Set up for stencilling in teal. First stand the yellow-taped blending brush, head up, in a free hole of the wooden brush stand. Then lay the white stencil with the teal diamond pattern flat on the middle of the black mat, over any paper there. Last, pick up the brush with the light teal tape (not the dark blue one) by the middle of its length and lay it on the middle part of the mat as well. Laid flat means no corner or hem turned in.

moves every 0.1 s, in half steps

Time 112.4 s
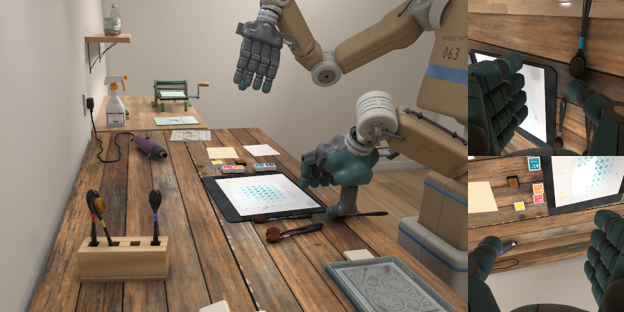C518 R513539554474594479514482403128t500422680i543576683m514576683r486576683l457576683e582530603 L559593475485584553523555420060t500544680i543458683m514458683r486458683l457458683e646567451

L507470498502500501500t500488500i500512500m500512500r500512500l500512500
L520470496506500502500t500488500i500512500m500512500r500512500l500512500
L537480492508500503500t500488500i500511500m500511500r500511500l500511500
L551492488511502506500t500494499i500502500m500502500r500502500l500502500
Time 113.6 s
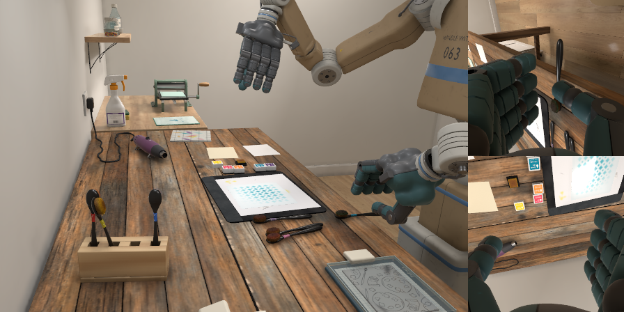C518 R513539554474594479514482403128t500422680i543576683m514576683r486576683l457576683e582530603 L587593469478567571514574435021t500523679i543476683m514476683r486476683l457476683e680571436

L514524496504500501500t500505502i500499501m500499501r500499501l500499501
L505518498
L503512499
hold
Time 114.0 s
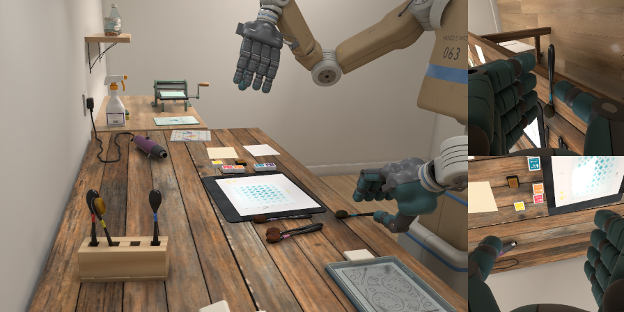C518 R513539554474594479514482403128t500422680i543576683m514576683r486576683l457576683e582530603 L588597469477566572514575436024t500526680i543476684m514476684r486476684l457476684e683571436

hold
hold
L502500501
L501506503
L501512504499500502500
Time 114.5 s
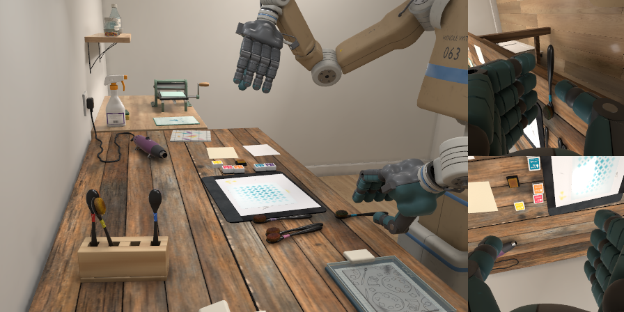C518 R513539554474594479514482403128t500422680i543576683m514576683r486576683l457576683e582530603 L588598469477566572514575436025t500527680i543476684m514476684r486476684l457476684e683571437

L502516507
L502516507
L500516506t500498500i500503500m500503500r500503500l500503500
L499514508t500495498i500503499m500503499r500503499l500503499
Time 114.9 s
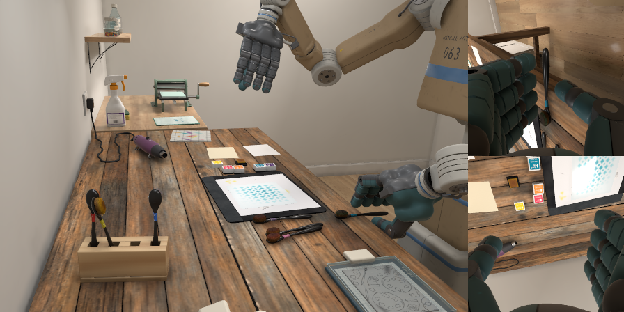C518 R513539554474594479514482403128t500422680i543576683m514576683r486576683l457576683e582530603 L588602471477566572513575435025t500527680i543476684m514476684r486476684l457476684e683571441

L498510512t500487496i500506498m500506498r500506498l500506498
L499506510t500480492i500509497m500509497r500509497l500509497
L498502506t500483494i500507498m500507498r500507498l500507498
L499500502t500490496
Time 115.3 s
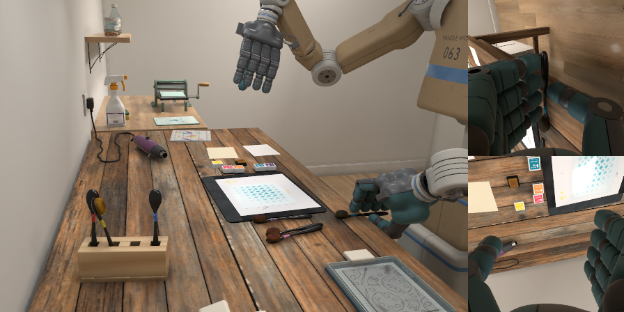C518 R513539554474594479514482403128t500422680i543576683m514576683r486576683l457576683e582530603 L587604473477566572514575435003t500513675i543484681m514484681r486484681l457484681e683572444

Lt500513506i500495502m500495502r500495502l500495502
Lt500519507
Lt500521508
Lt500507504i500501501m500501501r500501501l500501501
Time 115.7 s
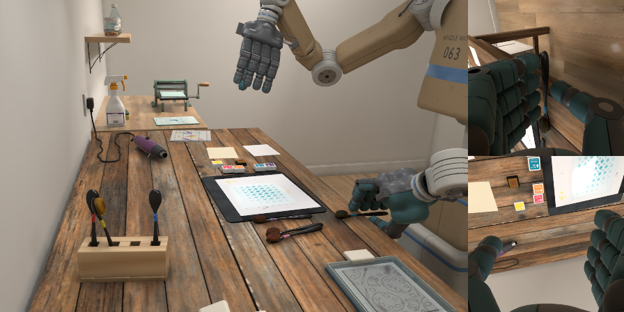C518 R513539554474594479514482403128t500422680i543576683m514576683r486576683l457576683e582530603 L587604473477566572514575435017t500523680i543480683m514480683r486480683l457480683e683572444

Lt500497501i500504501m500504501r500504501l500504501
Lt500493499i500504500m500504500r500504500l500504500
Lt500492499i500505500m500505500r500505500l500505500
Lt500493499i500505500m500505500r500505500l500505500
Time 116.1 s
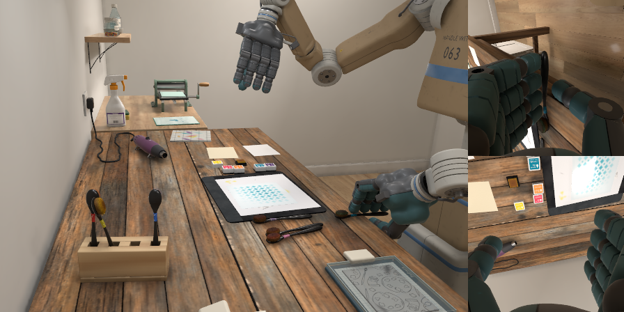C518 R513539554474594479514482403128t500422680i543576683m514576683r486576683l457576683e581530603 L587605473477566572514575435012t500522681i543484684m514484684r486484684l457484684e683572444

Lt500493499i500505500m500505500r500505500l500505500
Lt500494500i500505500m500499500r500501500l500501500
Lt500494500i500506500m500499500r500499500l500499500
Lt500494500
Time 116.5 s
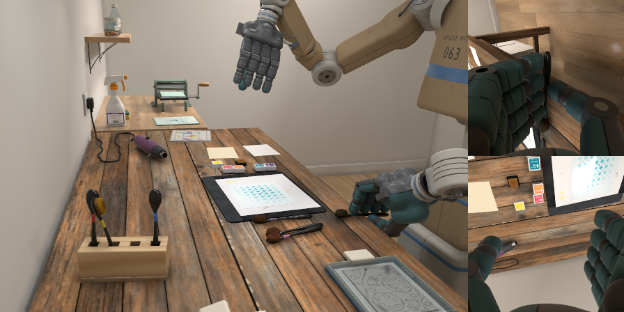C518 R513539554474594479514482403128t500422680i543576683m514576683r486576683l457576683e582530603 L587604473477566572514575436003t500516681i543487684m514487684r486487684l457487684e683572444

Lt500499500
hold
Lt500496498i500502499m500502499r500502499l500502499
Lt500493497i500503499m500503499r500503499l500503499
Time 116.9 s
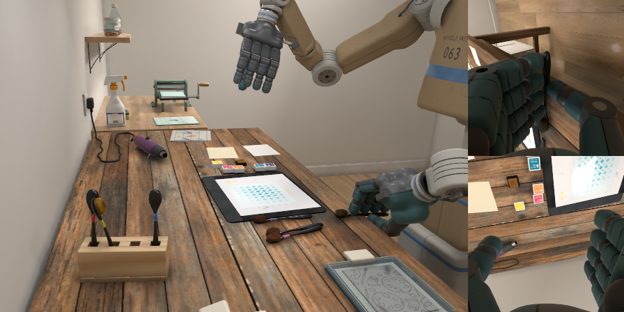C518 R513539554474594479514482403128t500422680i543576683m514576683r486576683l457576683e582530603 L587604473477566572514575436003t500515681i543486684m514486684r486486684l457486684e683572444

hold
Lt500494498
Lt500496499
Lt500499500i500501500m500501500r500501500l500501500
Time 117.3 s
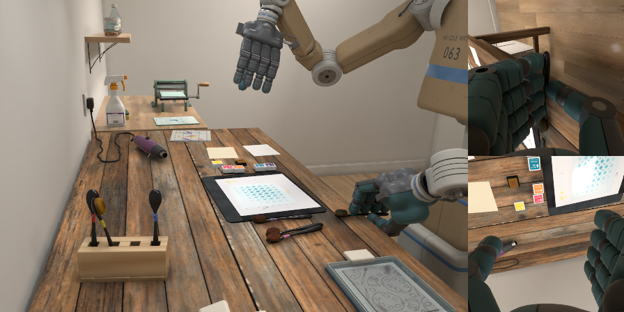C518 R513539554474594479514482403128t500422680i543576683m514576683r486576683l457576683e581530603 L587604473477566572514575436001t500514680i543487684m514487684r486487684l457487684e683572444

Lt500501500i500499500m500499500r500499500l500499500
Lt500502500i500498500m500498500r500498500l500498500
Lt500503500i500498500m500498500r500498500l500498500
Lt500504500i500497500m500497500r500497500l500497500
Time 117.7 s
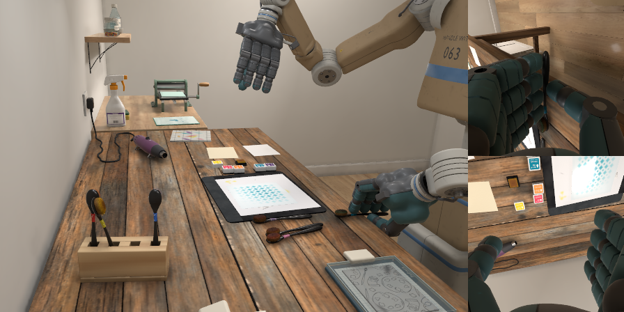C518 R513539554474594479514482403128t500422680i543576683m514576683r486576683l457576683e581530603 L587604473477566572514575435004t500514680i543485684m514485684r486485684l457485684e683572444

Lt500509500i500495500m500495500r500495500l500495500
Lt500510500
Lt500510500
Lt500508500i500499499m500499499r500499499l500499499
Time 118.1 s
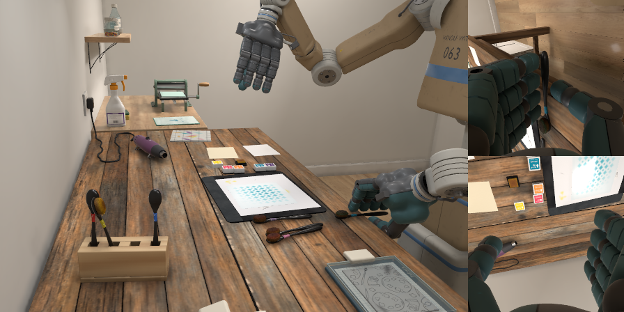C518 R513539554474594479514482403128t500422680i543576683m514576683r486576683l457576683e581530603 L587604473477566572514575435015t500522680i543480684m514480684r486480684l457480684e683572444

Lt500506500
L499498502
L499498504
Lt500501500
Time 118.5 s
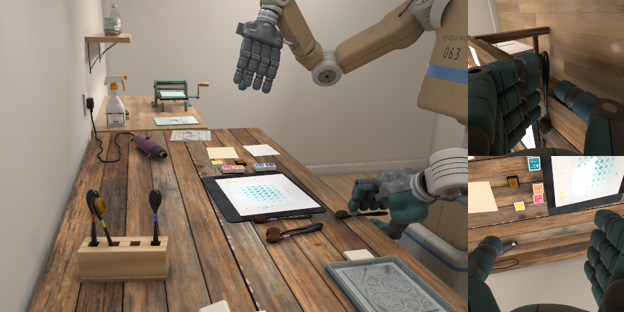C518 R513539554474594479514482403128t500422680i543576683m514576683r486576683l457576683e581530603 L587604474477566572514575435020t500526680i543480683m514480683r486480683l457480683e683572445

L500498500
Lt500498500
hold
Li500502500m500502500r500502500l500502500
Lt500496500i500504500m500504500r500504500l500504500
Lt500496500
Lt500495500i500504500m500504500r500504500l500504500
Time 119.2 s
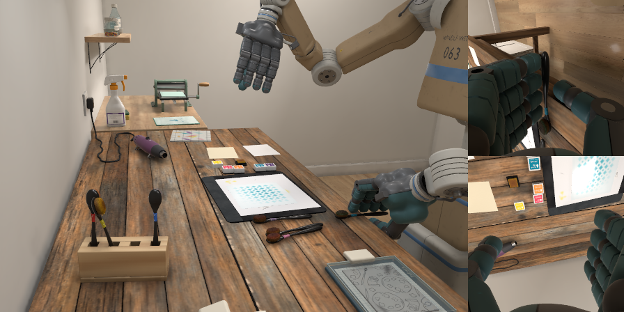C518 R513539554474594479514482403128t500422680i543576683m514576683r486576683l457576683e581530603 L587605474477566571514575435014t500524680i543484683m514484683r486484683l457484683e683572445

Lt500495500i500504500m500504500r500504500l500504500
Lt500495500i500504500m500504500r500504500l500504500
Lt500495500i500504500m500504500r500504500l500504500
Lt500495500i500504500m500499500r500499500l500499500
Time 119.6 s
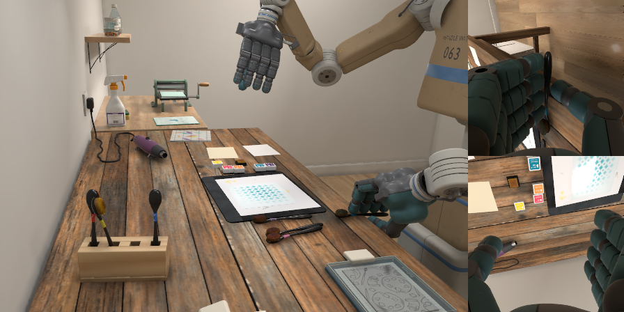C518 R513539554474594479514482403128t500422680i543576683m514576683r486576683l457576683e582530603 L587604474477566572514575436007t500520680i543487683m514487683r486487683l457487683e683572445

Lt500495500i500505500r500499500
Lt500495500
Lt500494500
Lt500499500
hold
Lt500500499
hold
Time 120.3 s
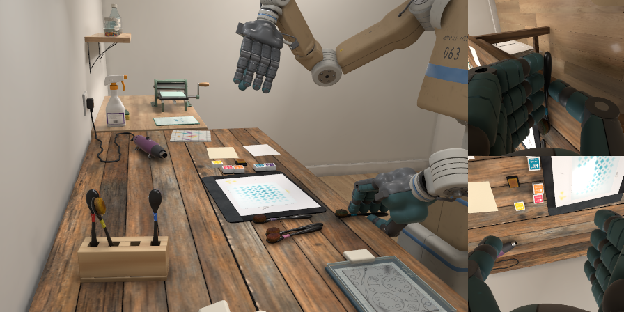C518 R513539554474594479514482403128t500422680i543576683m514576683r486576683l457576683e582530603 L587604474477566572514575436005t500518681i543486684m514486684r486486684l457486684e683572445

Lt500495499i500501500m500501500r500501500l500501500
Lt500493497i500502499m500502499r500502499l500502499
Lt500492497i500503499m500503499r500503499l500503499
hold
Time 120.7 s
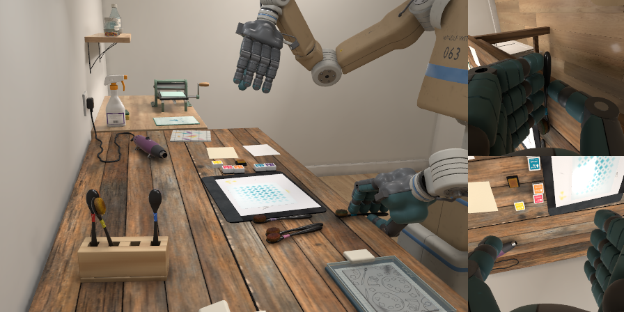C518 R513539554474594479514482403128t500422680i543576683m514576683r486576683l457576683e581530603 L587605474477566572514575435003t500516680i543487684m514487684r486487684l457487684e683572445

hold
hold
hold
L503496499
hold
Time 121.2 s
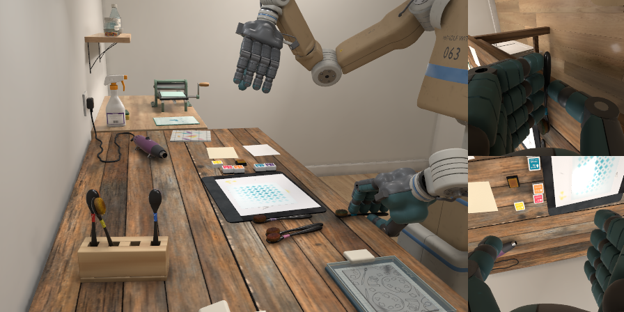C518 R513539554474594479514482403128t500422680i543576683m514576683r486576683l457576683e581530603 L587605474477566572514575435003t500516680i543487684m514487684r486487684l457487684e683572445

L504494499
L506490500
L506484500
L504476499t500496499i500502499
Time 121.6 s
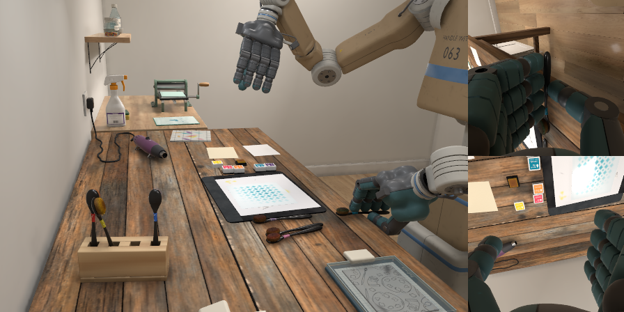C518 R513539554474594479514482403128t500422680i543576683m514576683r486576683l457576683e582530603 L588603474477566572514575435003t500516680i543487684m514487684r486487684l457487684e683572446

L503466499
L498458499500502500500
L484456503498502499500
L469458510494504498500
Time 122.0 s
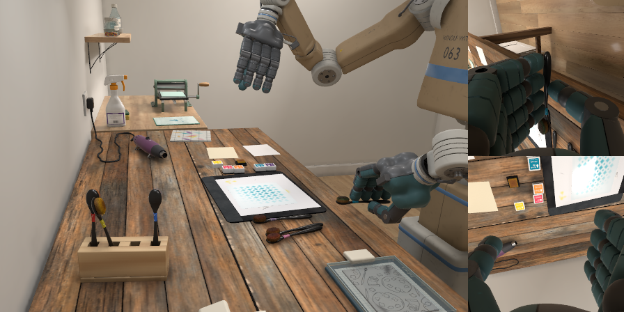C518 R513539554474594479514482403128t500422680i543576683m514576683r486576683l457576683e582530603 L586595474477567571513574435003t500516680i543487683m514487683r486487683l457487683e680572444

L450468521492506497500
L436478526489508494500
L423486532487508493500
L416492534485508495500
